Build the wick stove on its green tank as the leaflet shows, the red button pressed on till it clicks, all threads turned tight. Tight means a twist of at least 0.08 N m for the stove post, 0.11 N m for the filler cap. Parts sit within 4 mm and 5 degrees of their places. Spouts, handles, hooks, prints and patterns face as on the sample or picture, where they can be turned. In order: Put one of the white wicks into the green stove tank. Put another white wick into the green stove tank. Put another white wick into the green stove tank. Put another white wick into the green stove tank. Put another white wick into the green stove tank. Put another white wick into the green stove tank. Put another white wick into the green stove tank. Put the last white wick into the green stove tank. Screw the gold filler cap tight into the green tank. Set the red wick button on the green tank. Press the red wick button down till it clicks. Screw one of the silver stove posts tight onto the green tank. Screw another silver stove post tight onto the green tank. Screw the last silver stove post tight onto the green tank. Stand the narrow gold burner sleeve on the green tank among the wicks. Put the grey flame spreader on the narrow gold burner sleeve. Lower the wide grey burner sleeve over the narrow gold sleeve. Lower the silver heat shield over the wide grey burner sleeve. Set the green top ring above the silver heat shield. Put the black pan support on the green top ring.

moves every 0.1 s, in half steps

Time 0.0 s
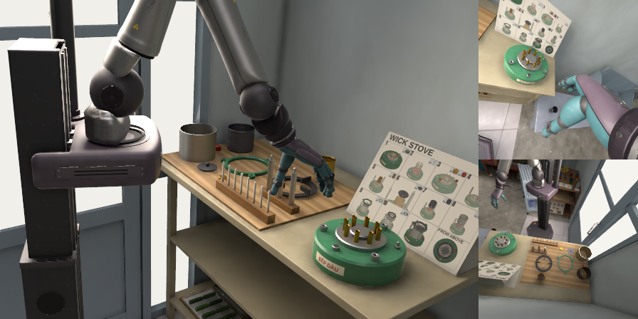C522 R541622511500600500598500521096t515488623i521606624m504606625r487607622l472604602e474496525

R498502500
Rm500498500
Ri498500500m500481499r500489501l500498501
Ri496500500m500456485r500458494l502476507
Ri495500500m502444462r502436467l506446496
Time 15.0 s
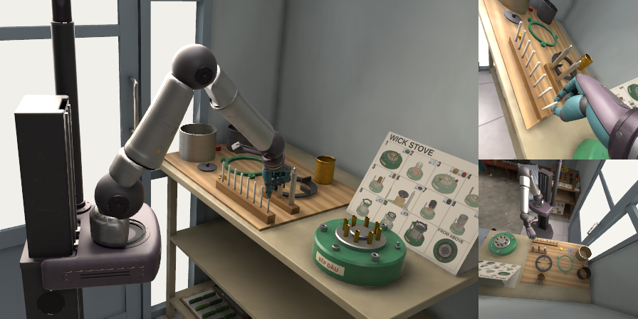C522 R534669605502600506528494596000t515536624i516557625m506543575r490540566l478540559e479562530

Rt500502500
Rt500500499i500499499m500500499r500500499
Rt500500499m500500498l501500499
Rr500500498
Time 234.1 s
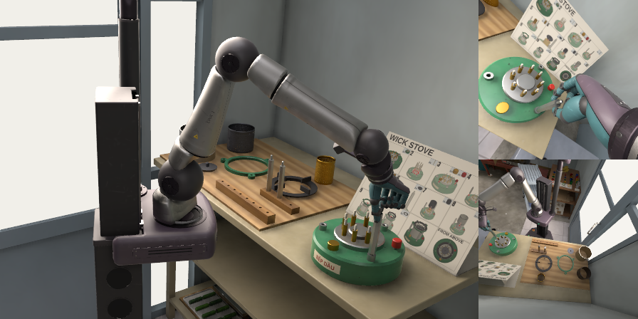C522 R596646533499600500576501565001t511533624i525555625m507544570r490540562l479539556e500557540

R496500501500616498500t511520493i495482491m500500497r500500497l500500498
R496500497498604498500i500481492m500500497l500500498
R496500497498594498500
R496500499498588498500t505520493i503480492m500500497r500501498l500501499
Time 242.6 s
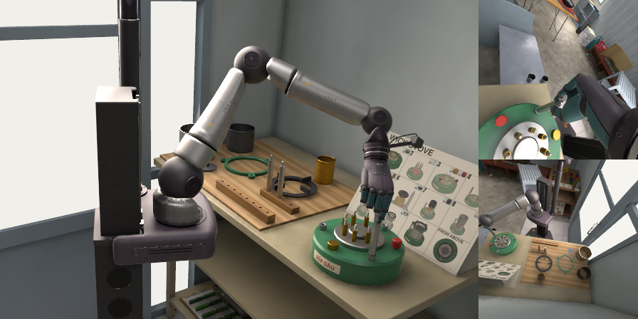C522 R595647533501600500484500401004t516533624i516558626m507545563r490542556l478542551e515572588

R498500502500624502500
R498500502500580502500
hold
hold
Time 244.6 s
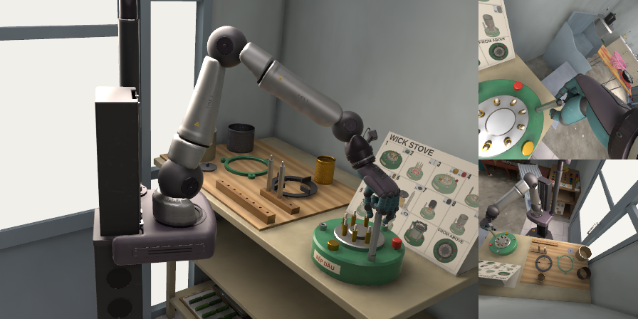C522 R595647534498600501583502445014t515527624i515568626m506544572r490541565l478540558e496556567

R498496498499406496500m500500502r500499501l500500501
R498496498501412496500m500500502r500499501
R498498498501414496500
R500498498500414498500
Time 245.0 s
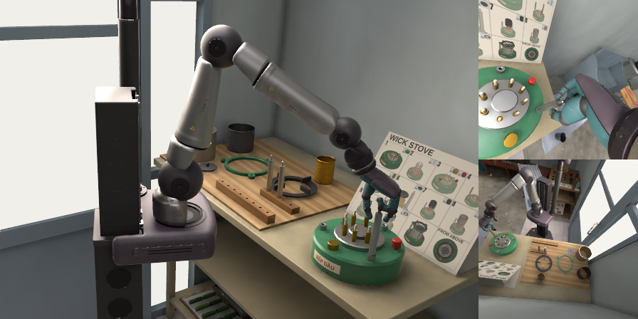C522 R595647534499600499600501490014t515527624i515567626m506544574r490540566l478539559e493554553

R500496498500412498500
R500498498502400498500
R500498500502382498500
R500500500502366498500
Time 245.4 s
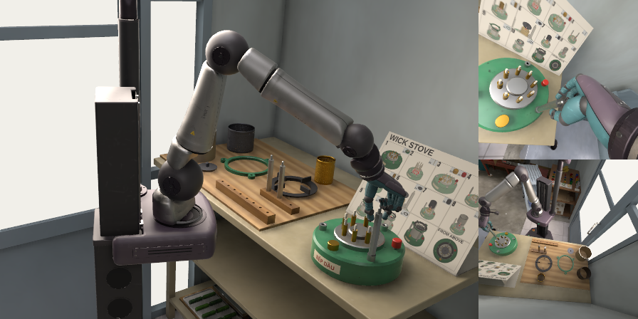C522 R595647534499600499590502544014t515527624i515567626m506544574r490540566l478539559e496555543

R500498500505356497500
R498500500504352499500
R496500497504350499500
R496502497502350500500
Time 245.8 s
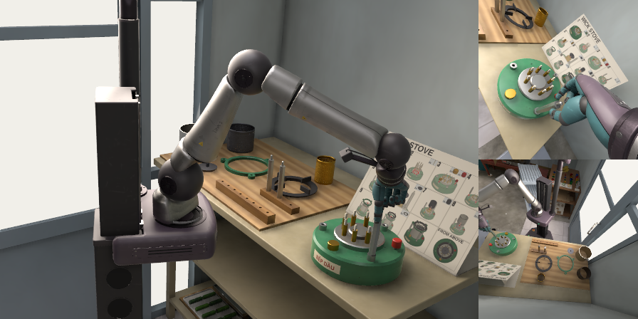C522 R596646534501600499540501592014t515527624i515567626m506544574r490540566l478539559e509563530

R495502497502352502500
R495502497500380502500
R496502497500424502500
R496502497500464502500
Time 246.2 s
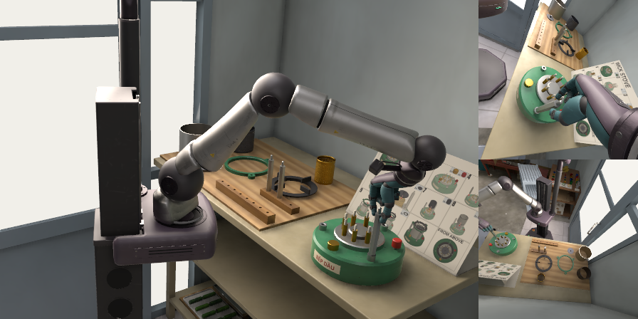C522 R596646534501600500471500596014t515527624i515567626m506544574r490540566l478539559e523573525

hold
hold
hold
R498502500500502500500t500505500i501494500
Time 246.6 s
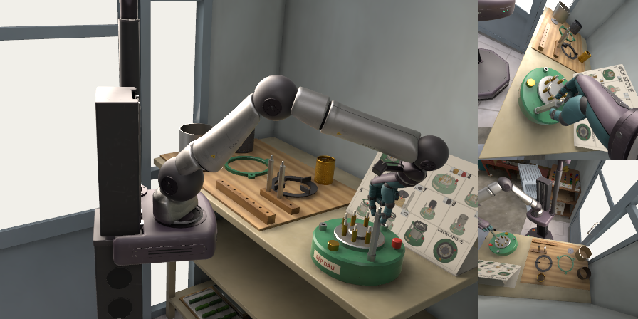C522 R595647534500600500468500595014t515527624i515567626m506544574r490540566l478539559e524575525

R498502500500504500500
R496502499500508500500i500494500
R496500499500510500500t500504500i500494500
R496500501500518500500t500504500i500494500
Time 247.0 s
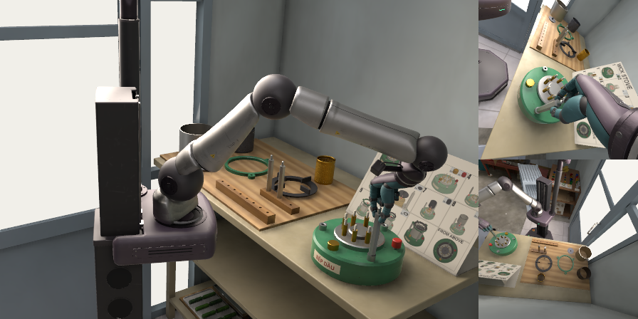C522 R595647534500600500472500596006t515531625i515561626m506544574r490540566l478539559e524574525

R498500502500530500500t500500499i500496500
R498502500500564500500t501508498i502491497m500500499r500500499
R498502500500600500500t502517494i503484493m500500497r500500497l501500498e431444527
R498500498500628500500t503523492i504480491
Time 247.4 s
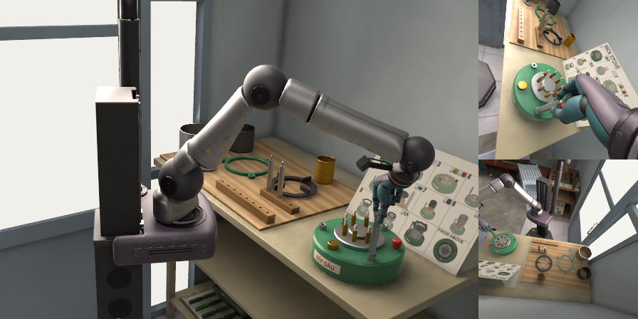C522 R595647534500600500498500600004t514532624i516558626m506544573r490540565l478539559e518569526

R498500498500642500500m500500497r500500497l501501497
R498500498500648498500i503479491m500500497r500500497
R496500499500648498500t506521493m500500497r500500497l500500498
R496500499498640498500t507521493m500500497r500500497l500500498
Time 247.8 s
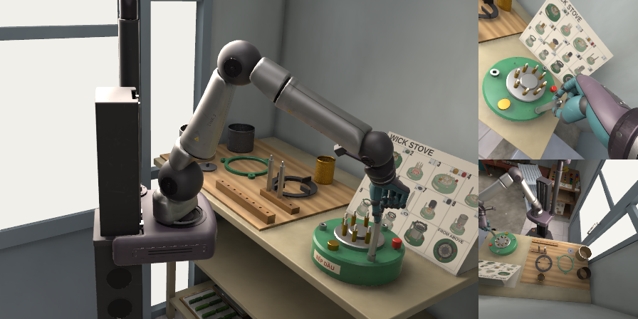C522 R596647534499600500576501565002t511534624i522557626m506544568r490540561l479540555e503559535

R496500499498630498500t509521493m500500497r500500497l500500498
R496500499498616498500
R496500499500604498500t511521492i498479490m500500497r500501497l500501498
R496500501500594498500
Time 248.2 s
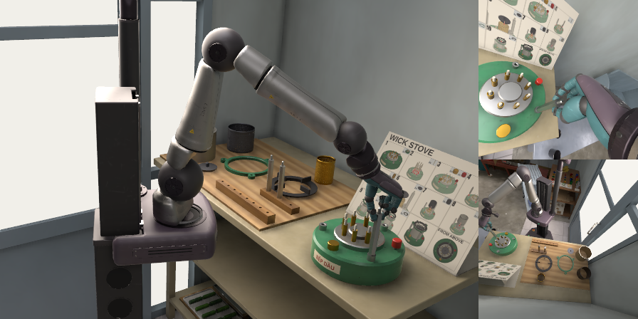C522 R595647533499600500600501507003t513534624i518559626m506544565r490541558l478541553e494554546

R496500499500588498500
R498500500498586498500t507520493i504479492m500501498r499501499l500501498
R498500502498586500500t503519493
R497500504498586500500
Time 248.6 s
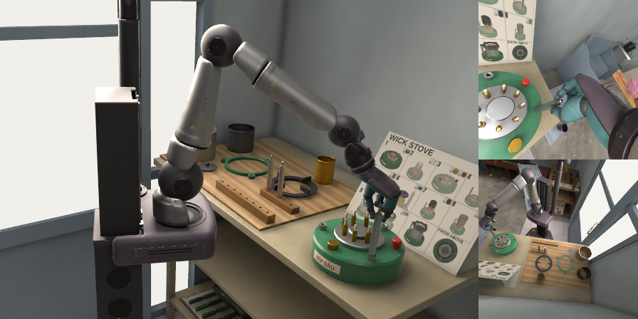C522 R595647533499600501592501461003t519534624i518560626m506545563r490542557l478542551e493554557

R499500504498598500500t501519493i502477490r500502499
R500500502498616500500e545534613
R500500502496632499500
R500498502496644499500
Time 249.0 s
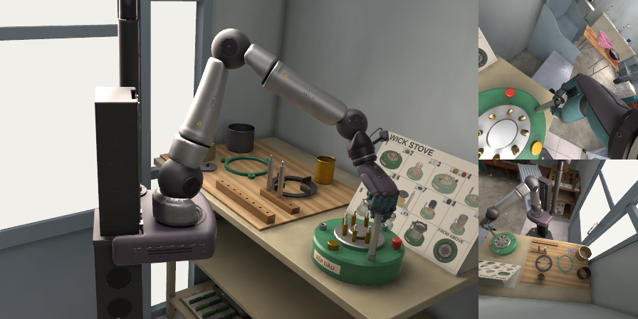C522 R595647533500600502552502415003t516534624i521559626m506545563r490543556l478542551e498558572

R500498502496648499500t506520492i499477490
R500500502496650499500
R500500502498648502500
R498500502500648502500i502480491
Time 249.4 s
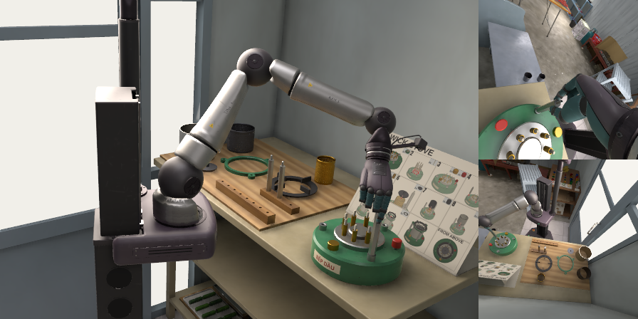C522 R595647533501600500474500403004t518533624i517558626m506545563r490543556l478542551e515571586

R498500502500624502500
R500500502500582502500
Ri500478490
hold
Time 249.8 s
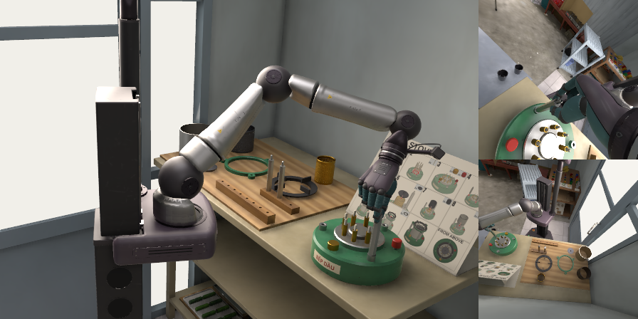C522 R595647534501600500435500424004t518533624i517558626m506545563r490543556l478542551e528582586

hold
Ri504480492
Rt502516495i502485495
R498498498500496500500t500505499i500495499
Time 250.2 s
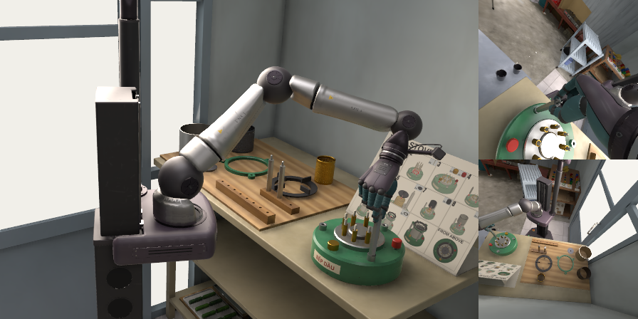C522 R595647534500600500434500425004t520533624i516559626m506545563r490543556l478542551e529582586

R499500496500490500500t499499500i499501500
R498500498500480500500t500496500i500502499
R498500498500466500500t500495500i500504499
R498500498500432500500t498494500i499507499m500499505r500498503l500498504
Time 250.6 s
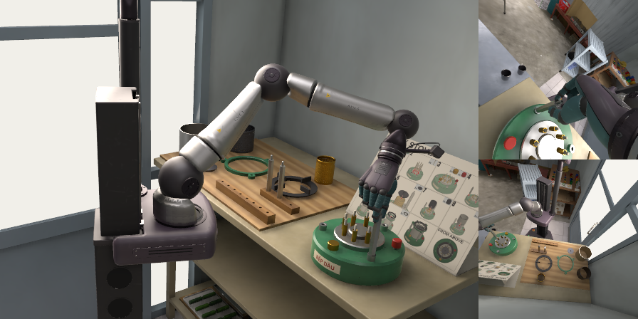C522 R595647534500600500441500419009t519530624i516562625m506545563r490543556l478542551e527580586

R498500498500398500500t497497500m500499504l500499503
R498500500500370500500t497499500m500499508r500498507l501498506
R498502500500358500500t498500500i500501500m500500505r500499504
R500502500500352500500t498500500l500500503
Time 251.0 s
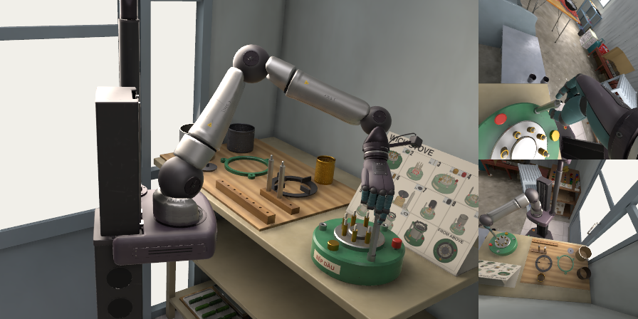C522 R595647533500600501507501400014t516527624i515568625m507544570r490541562l479540557e512569585

R500504500498352500500m500500502r500500502l500500502
R500502502498358500500m500500502r500500502l500500502
R498504502500368498500m500500502r500500502l501499502
R498502502500382498500m500500502r500500502
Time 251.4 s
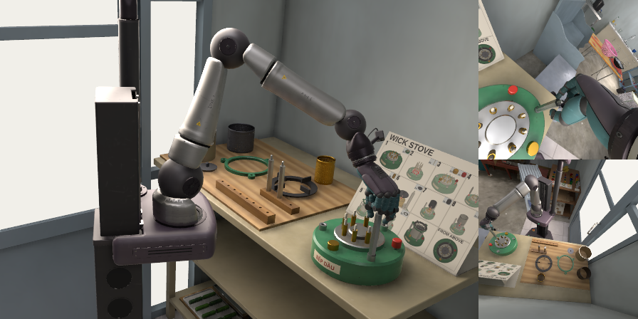C522 R595647534498600501574502433014t515526624i515568625m507543572r490541564l479539559e498557571

R498498500501394496500m500500502r500500502
R500496498499406496500
R500496498499412496500
R500498498498414498500
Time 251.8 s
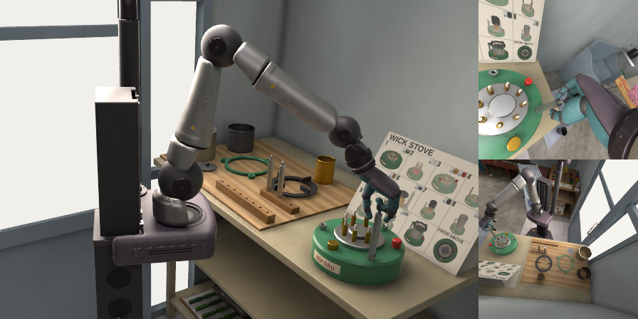C522 R595647534499600500596501473014t515526624i515568625m507543574r490541566l479539559e493554556

R498498498500414498500
R500496498502412498500
R500498500502400498500
R500498500502382498500
